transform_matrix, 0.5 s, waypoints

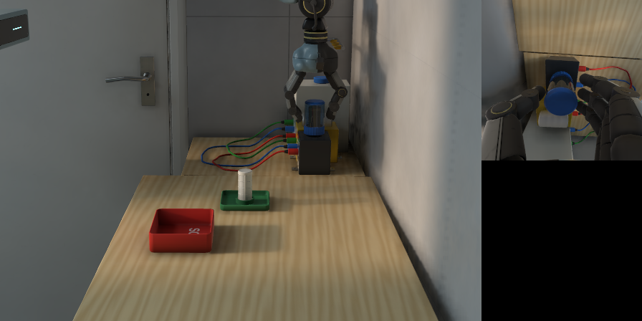R 903 262 155, 0 1 -100, -99 -10 0, 61, tips 0 -43 176, 30 41 178, 0 41 178, -30 40 178. Base. Camera 953 -1756 585, -11 96 -27, 99 12 0
matrix: 0.103 -0.995 0.002 0.903 -0.995 -0.103 0.007 0.262 -0.007 -0.003 -1.000 0.155; gripper: 0.061; thumb: 0.000 -0.043 0.176; index: 0.030 0.041 0.178; middle: 0.000 0.041 0.178; ring: -0.030 0.040 0.178
base: 0.000 0.000 0.000

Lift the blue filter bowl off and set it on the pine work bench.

matrix: 0.148 -0.989 0.001 0.903 -0.989 -0.148 0.007 0.262 -0.007 -0.002 -1.000 0.155; gripper: 0.031; thumb: 0.000 -0.031 0.176; index: 0.030 0.030 0.178; middle: 0.000 0.031 0.178; ring: -0.030 0.028 0.178
base: -0.001 0.000 0.000
